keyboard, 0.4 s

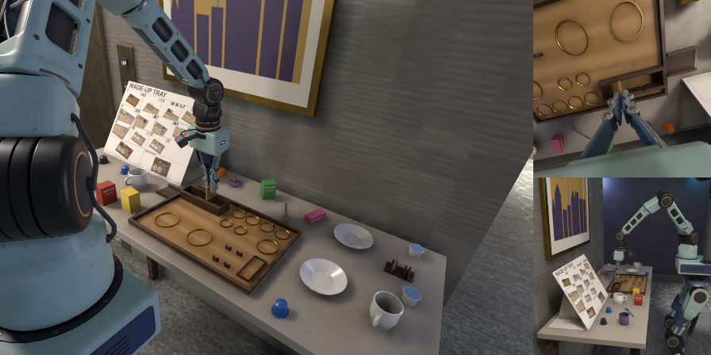R -118 436 759, 5 99 9, -86 0 52, 3. Base. Camera 521, 5 46 89, 99 -10 0

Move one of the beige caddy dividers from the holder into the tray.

> f5 i1 l1 x3
